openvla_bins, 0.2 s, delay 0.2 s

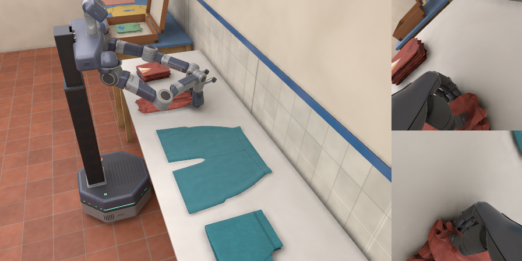R 7 -190 2190, -25 9 96, 21 98 -4, 0, tips 16 42 122, 21 58 125, 4 57 124, -12 54 122, -27 55 110. L -36 -262 2298, 1 83 56, 32 53 -79, 36, tips 15 -21 124, 21 -72 125, 4 -72 125, -13 -72 122, -28 -74 109. Base. Camera 1226, 1 -79 -62

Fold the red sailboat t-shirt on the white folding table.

128 128 128 128 128 128 0 128 128 128 128 128 128 128 128 128 128 128 128 128 128 128 128 128 128 128 128 128 85 128 126 127 128 128 128 128 129 128 128 129 128 128 129 128 128 128 128
